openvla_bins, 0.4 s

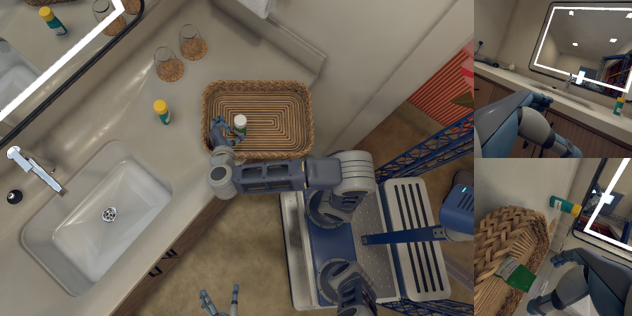R -18 -89 1020, 55 -49 67, -76 -62 17, 70, tips 13 -2 104, 20 81 106, 6 81 106, -8 34 55. L -50 392 986, -20 -85 48, 95 -5 30, 81, tips 13 10 103, 18 -89 104, 3 -89 105, -11 -90 102. Camera 1934, 0 -28 -96

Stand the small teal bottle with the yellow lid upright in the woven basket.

119 128 121 114 91 156 224 128 128 128 128 128 128 128 128 128 128 128 128 128 128 128 128 128 128 255 128 128 128 128 128 128 128 128 128 128 128 128
